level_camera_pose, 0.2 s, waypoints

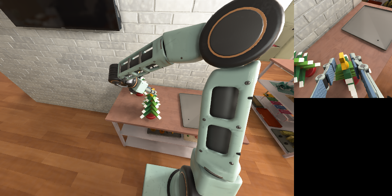R 26 413 480, 52 71 47, 67 0 -74, 41. Base. Camera 687, 0 71 71, 100 0 0
R507603370552571547567500426041 B500500500

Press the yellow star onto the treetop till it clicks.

R506603370552571547567500426045
